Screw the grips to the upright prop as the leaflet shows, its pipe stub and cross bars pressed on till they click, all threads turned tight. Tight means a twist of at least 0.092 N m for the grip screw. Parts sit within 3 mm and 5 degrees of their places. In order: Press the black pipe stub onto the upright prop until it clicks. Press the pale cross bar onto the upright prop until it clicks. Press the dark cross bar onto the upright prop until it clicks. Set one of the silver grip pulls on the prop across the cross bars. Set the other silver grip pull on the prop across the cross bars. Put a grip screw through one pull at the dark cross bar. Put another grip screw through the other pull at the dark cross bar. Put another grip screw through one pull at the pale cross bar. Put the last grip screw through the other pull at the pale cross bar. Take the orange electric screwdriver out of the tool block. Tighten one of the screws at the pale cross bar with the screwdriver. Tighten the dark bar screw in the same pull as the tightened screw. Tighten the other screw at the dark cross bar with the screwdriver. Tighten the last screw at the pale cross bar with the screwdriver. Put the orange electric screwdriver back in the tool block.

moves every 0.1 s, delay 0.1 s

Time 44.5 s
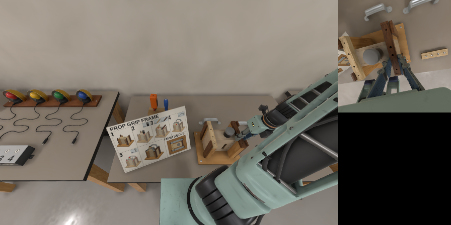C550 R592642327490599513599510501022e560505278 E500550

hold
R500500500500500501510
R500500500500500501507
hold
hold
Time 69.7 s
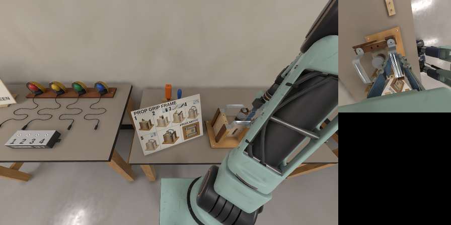C550 R604630344500600502500502400026e554507293 E500550

hold
hold
hold
R500488501
R503476500500500501480
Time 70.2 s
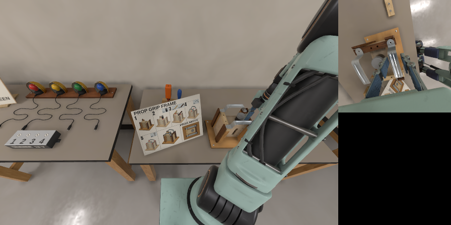C550 R604630344500600501500501400042e554507293 E500550

R516474498
R532482496499500500500
R543498495
R546513494
R545525494500499500500
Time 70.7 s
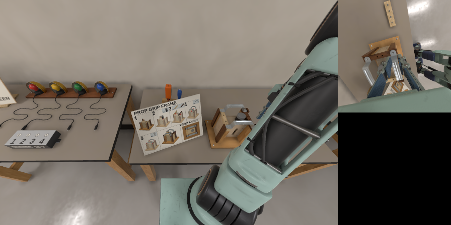C550 R618622342500600501500501400022e557508293 E500550

R543530494
R541534495
R537536495500499499500
R533539496
R531542497
